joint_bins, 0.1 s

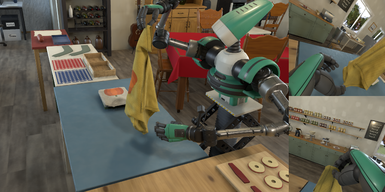R joints 107 29 -46 97 57 -83 62, 547 -27 1363, 42 47 -77, 88 -1 48, 0, tips 18 44 121, 21 59 125, 4 57 125, -13 53 122, -28 55 109. L joints 66 76 -72 101 158 -33 -8, 524 192 986, -11 -93 -34, -99 11 1, 53, tips 15 -14 125, 21 -81 126, 4 -82 125, -13 -82 121, -28 -84 109. Torso joints 234. Base. Camera 989 1004 1596, -36 -81 -46, -92 38 4

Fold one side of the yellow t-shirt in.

128 128 128 129 128 128 128 0 128 128 128 128 128 128 128 128 128 128 128 128 128 128 128 123 112 140 113 119 115 132 117 128 121 127 128 132 128 128 130 128 128 129 128 128 130 128 129 128 128 128
